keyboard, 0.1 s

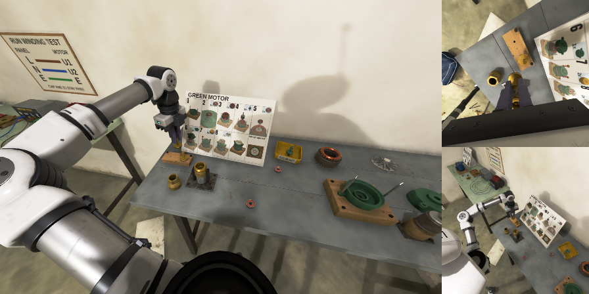R -176 358 458, -1 100 0, 46 0 89, 13. Base. Camera 530, 0 66 75, 100 0 0

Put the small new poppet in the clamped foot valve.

> d19 s15 x13
